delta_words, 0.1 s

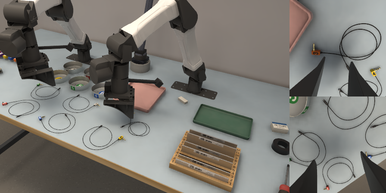R -327 463 788, 2 100 4, 49 2 -87, 75. L -24 533 691, -2 100 -2, 2 -2 -100, 42. Camera 1378, 2 56 83, 100 -4 0

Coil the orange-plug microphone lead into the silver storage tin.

R right 0 tipaway 0 L right 5 down 1 near 2 tipaway 1 ccw 22 close 1
